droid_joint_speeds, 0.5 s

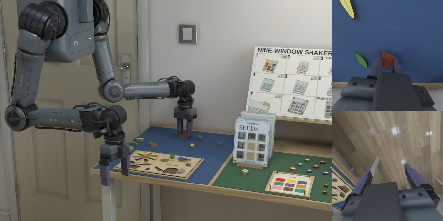R joints -22 -4 8 122 -3 -100 13, 300 -280 64, 0 0 -100, -34 -94 0, 94. L joints 7 -3 37 89 -64 -97 -80, 403 381 18, 0 0 -100, -95 30 0, 33. Torso joints 547. Base. Camera 835 -1777 720, -23 94 -26, 97 23 0

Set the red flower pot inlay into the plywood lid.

[0.00, 0.00, 0.00, 0.00, 0.00, 0.00, 0.00, 0.00, 0.05, -0.18, 0.04, 0.18, 0.06, -0.20, 0.06, 1.00, 0.000, 0.000, 0.000, 0.000]
